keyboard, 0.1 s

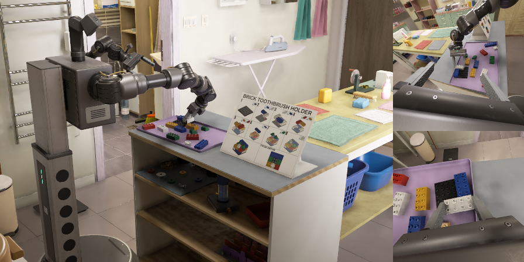R -44 831 2559, -50 78 37, 60 0 80, 62. L -273 579 2614, 84 44 -30, -49 42 -76, 110. Base. Camera 870, 0 33 94, 100 0 0

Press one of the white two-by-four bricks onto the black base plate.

R> f4 x13
